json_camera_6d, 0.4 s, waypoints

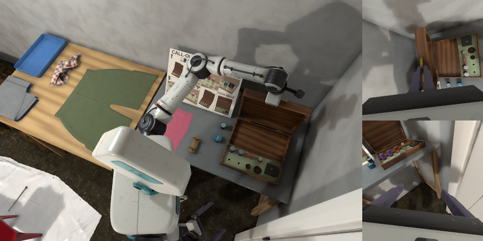R 171 471 1213, 68 -24 70, 41 91 -8, 128. L 417 -96 1076, 38 17 91, -35 94 -3, 8. Base. Camera 2114, -8 -45 -89
{"right": {"position": [0.171, 0.471, 1.213], "rotation": [0.612, -0.341, -0.714, 0.411, 0.908, -0.081], "gripper": 0.128}, "left": {"position": [0.417, -0.096, 1.076], "rotation": [0.858, 0.305, -0.412, -0.347, 0.937, -0.028], "gripper": 0.008}, "base": [0.000, 0.000, 0.000]}

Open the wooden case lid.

{"right": {"position": [0.171, 0.471, 1.213], "rotation": [0.612, -0.341, -0.713, 0.411, 0.908, -0.082], "gripper": 0.128}, "left": {"position": [0.446, -0.151, 1.105], "rotation": [0.848, 0.308, -0.432, -0.334, 0.943, 0.017], "gripper": 0.005}, "base": [0.000, 0.000, 0.000]}
